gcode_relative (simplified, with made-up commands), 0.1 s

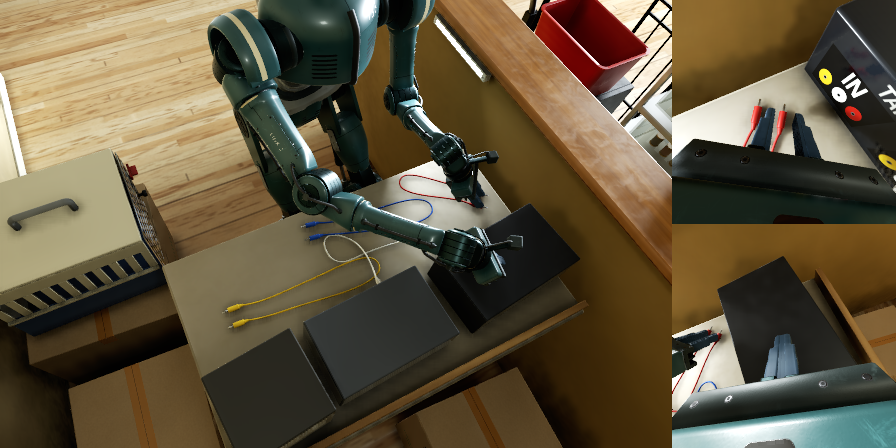R 656 39 900, 24 66 -71, 94 -35 0, 0. L 485 206 780, 48 42 -77, 65 -76 0, 26. Base. Camera 745 -549 1834, -35 33 -88, 60 80 6

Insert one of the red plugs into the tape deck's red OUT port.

T2 G91 G1 X0.4 Y0.0 Z-6.6 A0.0 B0.0 C0.3 S25.7
